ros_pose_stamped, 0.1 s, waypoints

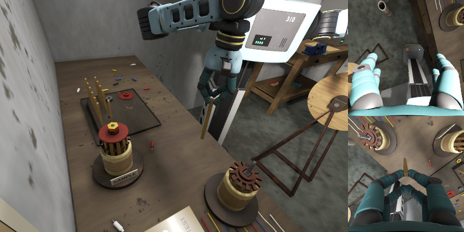R 437 -307 1149, -1 0 -100, -27 -96 0, 4, tips 19 -10 130, 19 10 131, -19 5 130, -19 -5 130. L 421 150 1259, 1 0 -100, 0 -100 0, 112, tips 19 66 131, 19 -66 131, -19 -66 131, -19 66 131. Base. Camera 819 -469 1390, -76 13 -63, 7 99 11
right_pose: {position: {x: 0.4368, y: -0.3073, z: 1.1490}, orientation: {x: -0.991, y: 0.135, z: 0.004, w: 0.000}}
right_gripper: {position: 0.0039}
right_thumb: {thumb_x: 0.0185, thumb_y: -0.0100, thumb_z: 0.1304}
right_index: {index_x: 0.0186, index_y: 0.0101, index_z: 0.1314}
right_middle: {middle_x: -0.0186, middle_y: 0.0055, middle_z: 0.1299}
right_ring: {ring_x: -0.0186, ring_y: -0.0050, ring_z: 0.1297}
left_pose: {position: {x: 0.4213, y: 0.1501, z: 1.2585}, orientation: {x: 1.000, y: 0.000, z: 0.003, w: 0.000}}
left_gripper: {position: 0.1117}
left_thumb: {thumb_x: 0.0186, thumb_y: 0.0661, thumb_z: 0.1310}
left_index: {index_x: 0.0186, index_y: -0.0661, index_z: 0.1310}
left_middle: {middle_x: -0.0186, middle_y: -0.0661, middle_z: 0.1310}
left_ring: {ring_x: -0.0186, ring_y: 0.0661, ring_z: 0.1310}
base: {forward: 0.0000, left: 0.0000, turn_left: 0.000}

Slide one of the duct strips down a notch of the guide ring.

right_pose: {position: {x: 0.4786, y: -0.2467, z: 1.1546}, orientation: {x: -0.999, y: 0.048, z: -0.001, w: 0.000}}
right_gripper: {position: 0.0000}
right_thumb: {thumb_x: 0.0185, thumb_y: 0.0045, thumb_z: 0.1235}
right_index: {index_x: 0.0186, index_y: -0.0131, index_z: 0.1189}
right_middle: {middle_x: -0.0186, middle_y: -0.0135, middle_z: 0.1190}
right_ring: {ring_x: -0.0186, ring_y: 0.0133, ring_z: 0.1191}
left_pose: {position: {x: 0.4209, y: 0.1500, z: 1.2588}, orientation: {x: 1.000, y: 0.000, z: 0.000, w: 0.000}}
base: {forward: -0.0001, left: -0.0007, turn_left: 0.000}
